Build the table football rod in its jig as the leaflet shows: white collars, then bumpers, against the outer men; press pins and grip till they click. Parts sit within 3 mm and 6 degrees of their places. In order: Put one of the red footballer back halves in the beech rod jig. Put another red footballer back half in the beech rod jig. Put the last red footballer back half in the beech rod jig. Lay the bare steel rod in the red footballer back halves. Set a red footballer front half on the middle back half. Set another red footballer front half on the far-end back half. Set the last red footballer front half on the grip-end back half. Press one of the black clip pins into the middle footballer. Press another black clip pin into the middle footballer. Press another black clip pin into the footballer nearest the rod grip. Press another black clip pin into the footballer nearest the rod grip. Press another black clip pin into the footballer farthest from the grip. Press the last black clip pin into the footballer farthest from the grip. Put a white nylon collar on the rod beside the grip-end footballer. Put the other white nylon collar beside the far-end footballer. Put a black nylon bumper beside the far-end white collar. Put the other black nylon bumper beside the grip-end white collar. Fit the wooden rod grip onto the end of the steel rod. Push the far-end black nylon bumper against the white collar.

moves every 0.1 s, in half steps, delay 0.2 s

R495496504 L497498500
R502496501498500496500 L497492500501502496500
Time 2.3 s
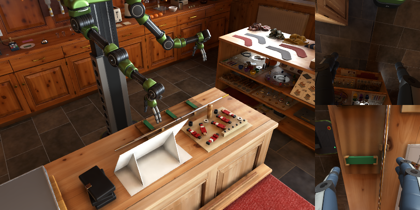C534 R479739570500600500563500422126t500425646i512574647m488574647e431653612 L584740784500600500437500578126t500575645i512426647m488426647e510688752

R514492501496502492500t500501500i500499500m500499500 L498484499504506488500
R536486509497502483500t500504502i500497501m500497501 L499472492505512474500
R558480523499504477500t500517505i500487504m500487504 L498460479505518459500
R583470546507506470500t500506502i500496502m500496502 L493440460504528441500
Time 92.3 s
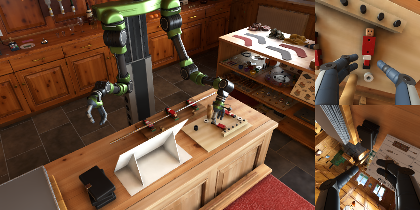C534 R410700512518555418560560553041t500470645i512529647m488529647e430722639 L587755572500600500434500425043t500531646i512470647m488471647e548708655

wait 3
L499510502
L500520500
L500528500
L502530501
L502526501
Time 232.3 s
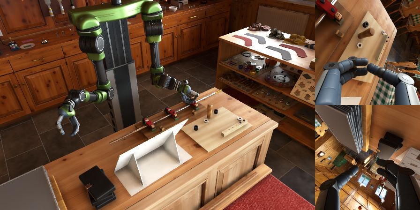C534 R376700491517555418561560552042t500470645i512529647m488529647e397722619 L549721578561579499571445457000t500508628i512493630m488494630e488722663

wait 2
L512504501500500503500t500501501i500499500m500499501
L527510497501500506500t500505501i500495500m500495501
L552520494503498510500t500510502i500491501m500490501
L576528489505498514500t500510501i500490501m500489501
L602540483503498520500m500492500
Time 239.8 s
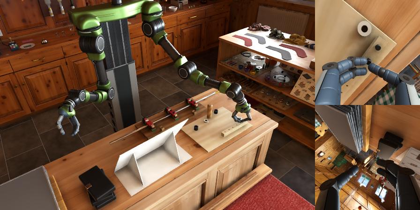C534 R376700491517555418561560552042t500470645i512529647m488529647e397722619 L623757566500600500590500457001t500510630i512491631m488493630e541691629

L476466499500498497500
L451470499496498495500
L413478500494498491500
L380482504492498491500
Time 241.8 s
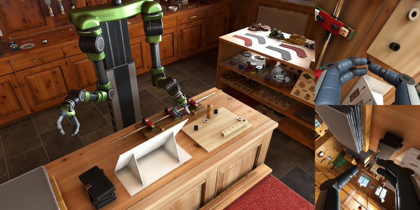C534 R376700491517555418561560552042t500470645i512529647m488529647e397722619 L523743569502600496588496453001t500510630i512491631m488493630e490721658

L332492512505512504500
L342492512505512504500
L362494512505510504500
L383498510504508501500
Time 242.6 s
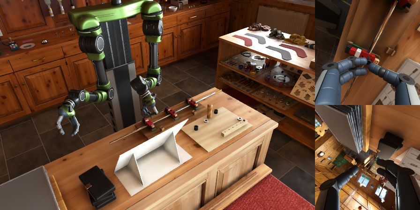C534 R376700491517555418561560552042t500470645i512529647m488529647e397722619 L475741572501600500582499443001t500510630i512491631m488493630e482721658

L490504503
hold
hold
hold
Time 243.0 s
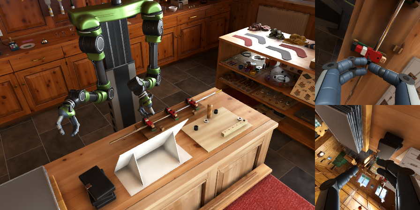C534 R376700491517555418561560552042t500470645i512529647m488529647e397722619 L471742573500600500582500442001t500510630i512491631m488493630e481721658

hold
hold
hold
hold
hold
L502500504
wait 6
L503504500493500500500
L504510501487500500500
L504514501487500500500
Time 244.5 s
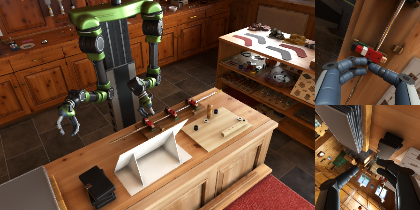C534 R376700491517555418561560552042t500470645i512529647m488529647e397722619 L471743573500600500582500442001t500510630i512491631m488493630e481721658

L503516502
L502516501
L500514503
L500510503
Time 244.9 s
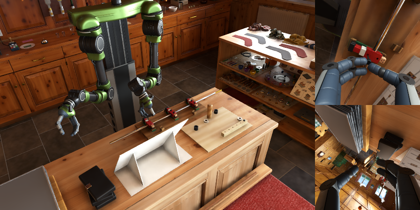C534 R376700491517555418561560552042t500470645i512529647m488529647e397722619 L471745572500600494582497442001t500510630i512491631m488493630e483722661

hold
hold
hold
L499502502
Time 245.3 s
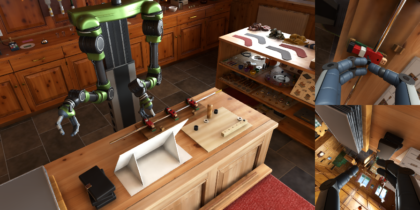C534 R376700491517555418561560552042t500470645i512529647m488529647e397722619 L471747572500600494582497442001t500510630i512491631m488493630e483722662

L499504502
L499506502
L500506503
hold
L500502503
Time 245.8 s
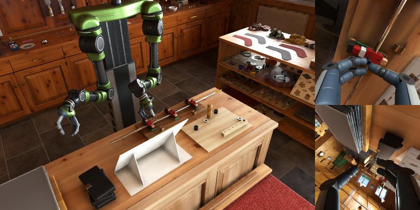C534 R376700491517555418561560552042t500470645i512529647m488529647e397722619 L471748572500600494582497442001t500510630i512491631m488493630e483722663

hold
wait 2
L499506504
L499514504
L499520504
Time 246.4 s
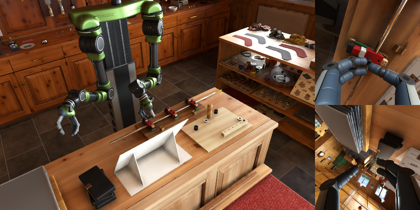C534 R376700491517555418561560552042t500470645i512529647m488529647e397722619 L471748572500600494582497442001t500510630i512491631m488493630e483722663

L500520503
L500518503
L500516503t500499500i500503499
Lt500500501i500502500
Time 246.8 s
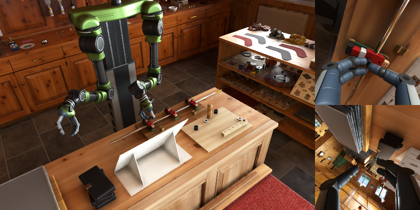C534 R376700491517555418561560552042t500470645i512529647m488529647e397722619 L471750572500600494582497442001t500509629i512490631m488493630e483722663

Lt500501501i500499500m500499500
Lt500503500i500498500m500497500
Lt500504500i500496500m500496500
Lt500505501i500496500m500496500
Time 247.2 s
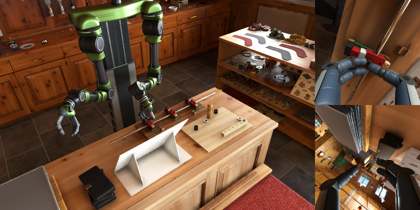C534 R376700491517555418561560552042t500470645i512529647m488529647e397722619 L471752572500600494582497442002t500510629i512490631m488492630e483722664

Lt500504501m500497500
Lt500503501
hold
L502490504506500499500m500499500
L503480502513500500500t500496500i500505499m500503501
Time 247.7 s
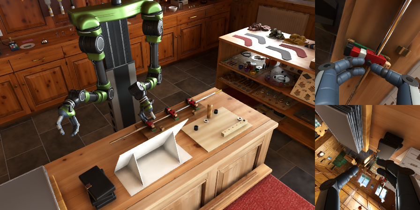C534 R376700491517555418561560552042t500470645i512529647m488529647e397722619 L471752572500600494582497442011t500515629i512486631m488488630e483722664

L504480501t500495500i500506499m500504501
Lt500495500i500506499m500505500
Lt500495500i500505500m500505500
L500498503t500495500i500505500m500505500
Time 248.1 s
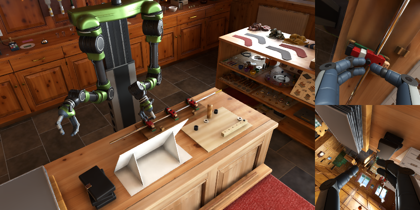C534 R376700491517555418561560552042t500470645i512529647m488529647e397722619 L471750572500600499582499442007t500513630i512489631m488489631e483722661

L499506504t500499500i500501500m500501500
L500514503t500498499i500502499m500502499
L500518503t500498499i500502499m500502499
L500522503
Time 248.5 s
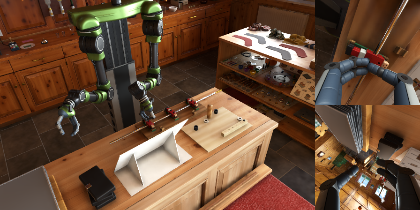C534 R376700491517555418561560552042t500470645i512529647m488529647e397722619 L472750572500600500582500442000t500507630i512494631m488494631e482722661

L500528503
L500536503t500498499
L499540504
L501540506
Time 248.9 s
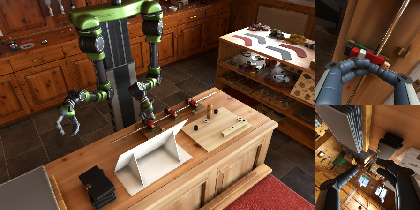C534 R376700491517555418561560552042t500470645i512529647m488529647e397722619 L472752572500600499582500442000t500507629i512496627m488496630e483722661

L501528506
hold
hold
hold
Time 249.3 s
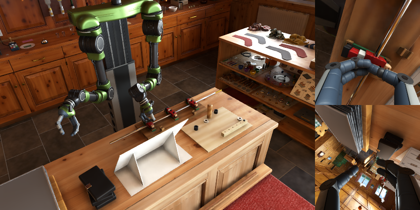C534 R376700491517555418561560552042t500470645i512529647m488529647e397722619 L472754572500600499582499442000t500507628i512498624m488496630e483722661

L501528506
hold
hold
L501528506
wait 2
L501506506
L501488506i500498506
L501474506t500502501i500494506m500497500
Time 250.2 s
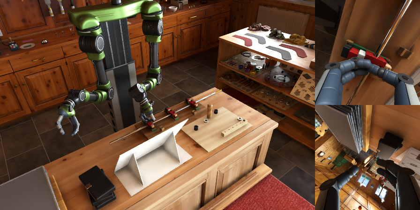C534 R376700492517555418561560552042t500470645i512529647m488529647e397722619 L472755572500600499582499442000t500507628i512498624m488496630e483722661

L501466506t500508501i500488505m500491501
L501462506t500512501i500486503m500487501
L501468506i500489501
L500476503m500493500
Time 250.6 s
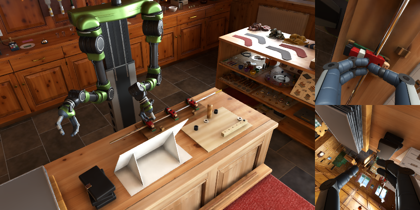C534 R376700491517555418561560552042t500470645i512529647m488529647e397723618 L472751572500600500582500442004t500511629i512490630m488491630e482722661

L500484500
hold
L500494503
hold
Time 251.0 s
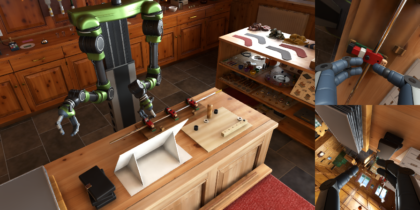C534 R376700491517555418561560552042t500470645i512529647m488529647e397722619 L472747572500600500582500442020t500519630i512482630m488482631e482721660

hold
hold
L500500503
hold
hold
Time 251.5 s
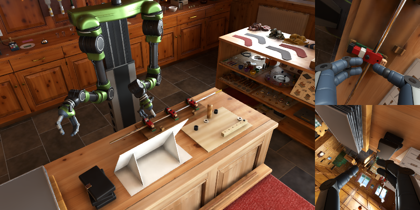C534 R376700491517555418561560552042t500470645i512529647m488529647e397722619 L472747572500600500582500442020t500519630i512482630m488482631e482721660

L512496497
L526494492
L554498480
L583504469502498501500
L617512460503496500500
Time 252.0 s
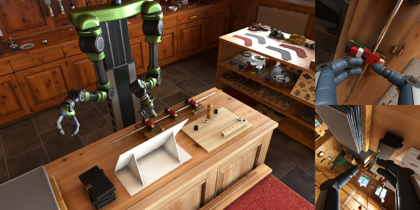C534 R376700491517555418561560552042t500470645i512529647m488529647e397722619 L474746571500600500582500442020t500519630i512482630m488482631e482721659

L643516454503494500500
L660518452500494500500
L671518455498492499500
L673516461
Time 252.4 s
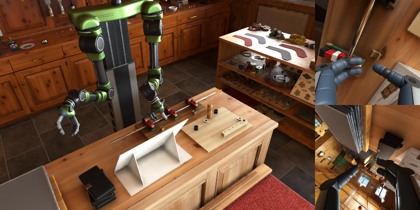C534 R376700491517555418561560552042t500470645i512529647m488529647e397722619 L492748564499600502583502444020t500519630i512482630m488482631e484721655

L677514466497494498500
L677512472497494498500
L678510478497492498500
L679510483
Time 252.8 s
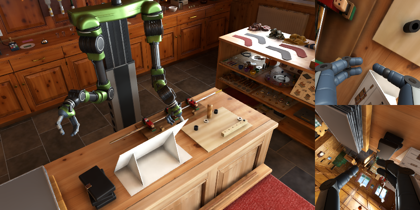C534 R376700491517555418561560552042t500470645i512529647m488529647e397722619 L520751558499600501585501447020t500519630i512482630m488482631e490719649

L679508490498494496500
L680508496496494495500
L679506503
L680506509495496496500
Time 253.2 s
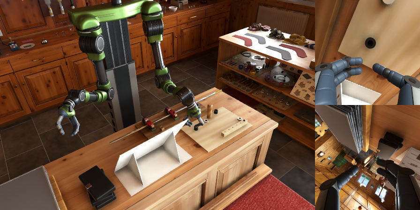C534 R376700491517555418561560552042t500470645i512529647m488529647e397722619 L549753555500600501587501450020t500519630i512482630m488482631e499716642

L678506515497496498500
L678504522498496496500
L676502528498496496500
L675500535498494496500
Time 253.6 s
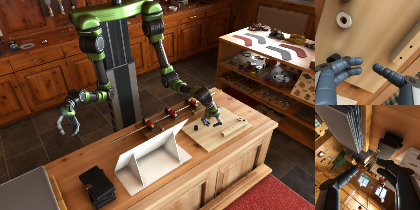C534 R376700491517555418561560552042t500470645i512529647m488529647e397722619 L578754555501600499588499452020t500519630i512482630m488482631e511711636

L672500543
L663500549498494499500
L651500552502496501500
L630498549502496501500
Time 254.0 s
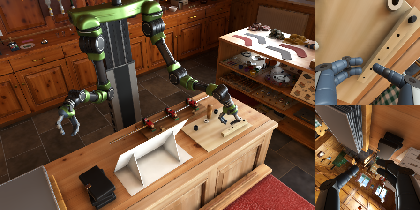C534 R376700491517555418561560552042t500470645i512529647m488529647e397722619 L606755561502600499589498454020t500519630i512482630m488482631e526703632

L605498546503496502500
L573504536
L544508525
L523508517
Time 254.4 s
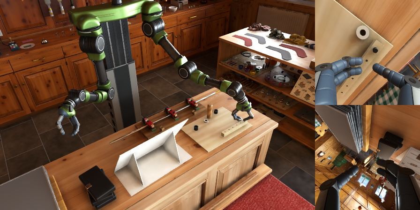C534 R376700491517555418561560552042t500470645i512529647m488529647e397722619 L627756568500600500590500456020t500519630i512482630m488482631e542691630

L510506510
hold
L500502503
hold
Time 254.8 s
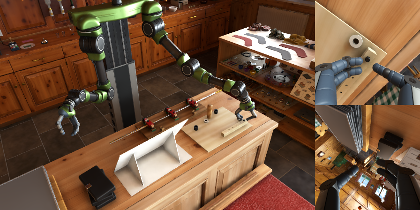C534 R376700491517555418561560552042t500470645i512529647m488529647e397722619 L631757571500600500590500457020t500519630i512482630m488482631e546686629

hold
L499498502
hold
hold
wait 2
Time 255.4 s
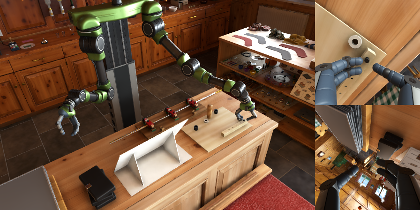C534 R376700491517555418561560552042t500470645i512529647m488529647e397722619 L631757571500600500590500457020t500519630i512482630m488482631e547685629

hold
L494496501
hold
hold
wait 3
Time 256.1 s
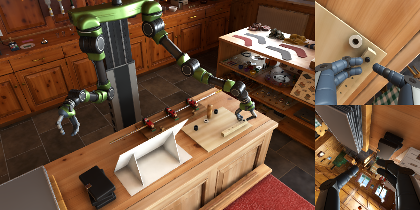C534 R376700491517555418561560552042t500470645i512529647m488529647e397722619 L631757571500600500590500457020t500519630i512482630m488482631e547686629

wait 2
L498504503
L496510505
L496514505
L496512505
L498508503
L499504502t500495500i500504500m500504500
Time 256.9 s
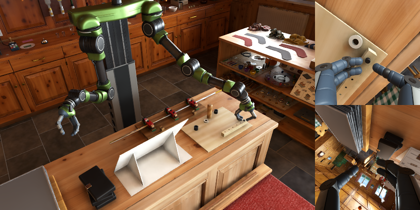C534 R376700491517555418561560552042t500470645i512529647m488529647e397722619 L631759571500600500590500457020t500519630i512482630m488482631e547686629

Lt500494500i500505500m500505500
Li500505500m500505500
Lt500494500i500505500m500505500
Lt500494500i500505500m500505500
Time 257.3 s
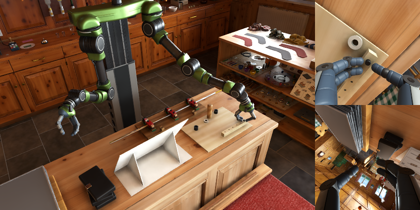C534 R376700491517555418561560552042t500470645i512529647m488529647e397722619 L631760571500600500590500457014t500516630i512485630m488485631e547685629

Lt500494500i500505500m500505500
Lt500500499i500501500m500505500
Li500500499m500505500
Lt500497498i500502498m500500499
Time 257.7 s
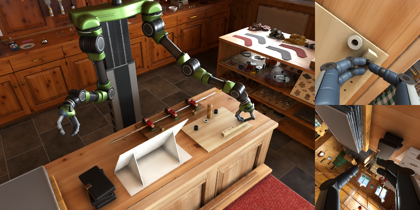C534 R376700491517555418561560552042t500470645i512529647m488529647e397722619 L631760571500600500590500457004t500510631i512488631m488490631e547685629

Lt500495498i500503499m500500499
hold
L498494503t500497499
L498490503
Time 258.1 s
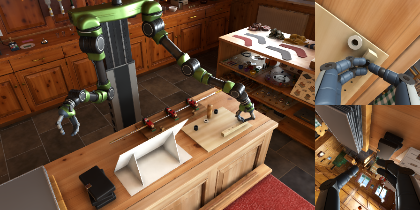C534 R376700491517555418561560552042t500470645i512529647m488529647e397722619 L631760571500600500590500457002t500509629i512488631m488493630e547685629

L498486503i500504498
L496484502
L497484500
L497488500
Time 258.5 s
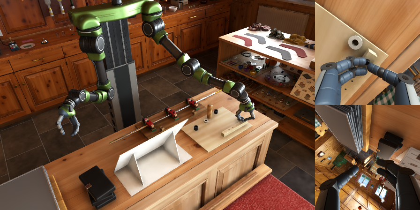C534 R376700491517555418561560552042t500470645i512529647m488529647e397722619 L631759571500600500590500457000t500508629i512489631m488493630e547686629

hold
hold
L499494502
hold
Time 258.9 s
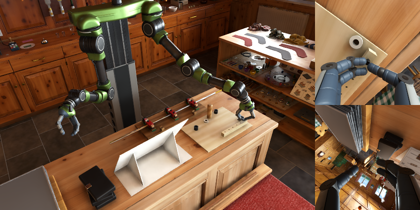C534 R376700491517555418561560552042t500470645i512529647m488529647e397722619 L631758571500600500590500457000t500508629i512489631m488493630e546686630

hold
hold
hold
L498492503
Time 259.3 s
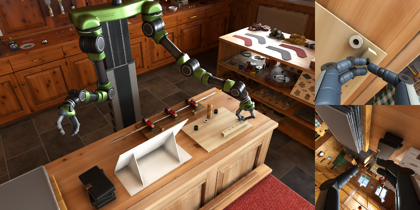C534 R376700491517555418561560552042t500470645i512529647m488529647e397722619 L631757571500600500590500457000t500508629i512489631m488493630e546686630

L496484502
L496474502
L494466501
L477466498497500498500
L450472493493502492500
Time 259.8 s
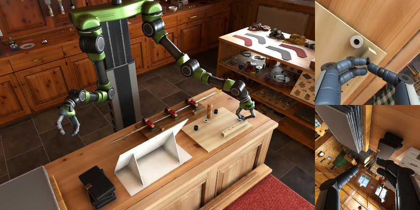C534 R376700491517555418561560552042t500470645i512529647m488529647e397722619 L631755571500600500590500457000t500508629i512489631m488493630e546687630

L412480492490504487500
L376482493489508484500
L349484495488510486500
L331482497490512490500
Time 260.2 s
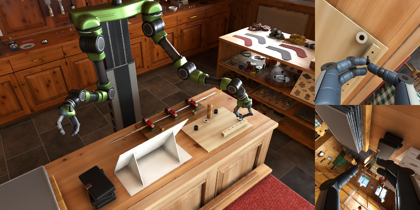C534 R376700491517555418561560552042t500470645i512529647m488529647e397722619 L625751570504600497590496456000t500508629i512489631m488493630e539695633

L322482498492514494500
L320484498497514498500
L320486498498516499500
L318486497499518502500
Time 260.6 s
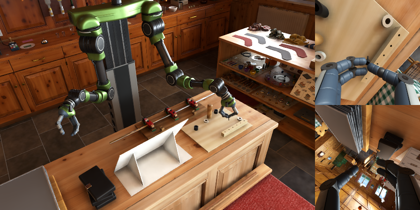C534 R376700491517555418561560552042t500470645i512529647m488529647e397722619 L600748569510599491586486451000t500508629i512489631m488493630e519711642

L318486497500520503500
L320486498502520504500
L321486497504522505500
L321488497505524506500
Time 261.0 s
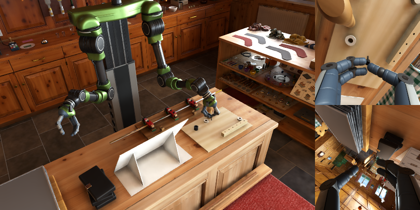C534 R376700491517555418561560552042t500470645i512529647m488529647e397722619 L571746568510599489581485444000t500508629i512489631m488493630e503718651

L321488497505526506500
L320490498507528508500
L320490498507530508500
L318490500508530506500
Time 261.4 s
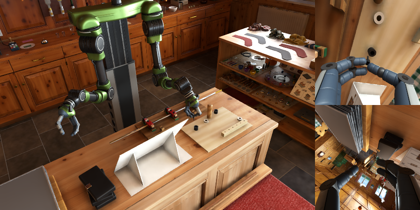C534 R376700491517555418561560552042t500470645i512529647m488529647e397722619 L543744567507599490574488434000t500508629i512489631m488493630e493721658

L320490501508532506500
L320492501508532506500
L328492500509532504500
L338492500508530503500
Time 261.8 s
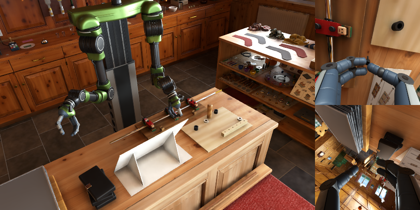C534 R376700491517555418561560552042t500470645i512529647m488529647e397722619 L514742567503600493562493422000t500508629i512489631m488493630e488722663

L358494500508526503500
L380498501508522503500
L414502501
L443506503503510502500
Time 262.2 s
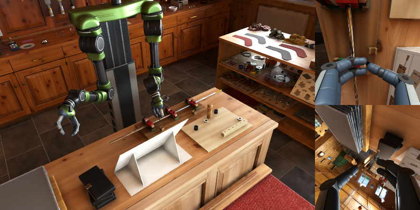C534 R376700491517555418561560552042t500470645i512529647m488529647e397722619 L488741567501600498549497413000t500508629i512489631m488493630e486722662

L468508503
L480506503
hold
hold
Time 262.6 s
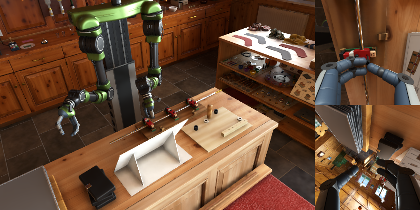C534 R376700491517555418561560552042t500470645i512529647m488529647e397722619 L476742567500600500543500409000t500508629i512489631m488493630e484722660

L499500502
hold
hold
hold
hold
